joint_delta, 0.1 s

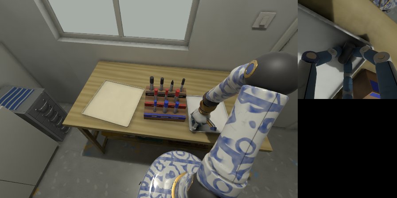R joints 21 34 11 125 -15 23 -89, 423 -69 20, 0 1 -100, -4 100 1, 24, tips 0 -21 147, 16 10 146, -18 11 146. Torso joints 534. Base. Camera 14 161 751, 61 8 -79, 13 -99 0

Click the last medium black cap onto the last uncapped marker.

R500500500500500500500485t500506498i497497499m504496498 B500500500
